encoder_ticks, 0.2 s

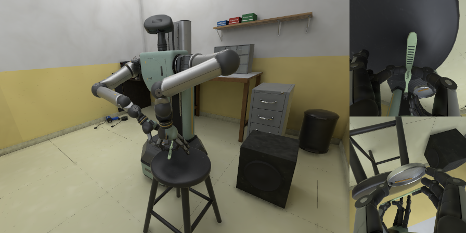R joints 68 13 -97 104 -40 -5 -7, 323 209 479, -23 68 -70, -96 -4 27, 60, tips 0 -42 145, 23 44 147, 0 36 147, -23 36 147. L joints 102 62 -119 117 -75 5 -92, 392 331 494, -17 -2 -99, 57 -82 -8, 8, tips 0 16 129, 23 -84 142, 0 -10 131, -23 -84 142. Torso joints 357. Camera 905 801 933, -71 -61 -35, -63 77 -5
2822,2192,939,3232,1593,1987,1973,60,0,-42,145,23,44,147,0,36,147,-23,36,147,3212,2753,689,3382,1189,2105,1002,8,0,16,129,23,-84,142,0,-10,131,-23,-84,142,357

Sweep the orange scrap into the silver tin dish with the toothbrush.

2844,2171,962,3224,1579,1978,2025,57,0,-39,145,23,39,147,0,37,147,-23,37,147,3213,2844,696,3408,1185,2107,1111,0,0,10,126,23,-81,144,0,0,125,-23,-81,144,356
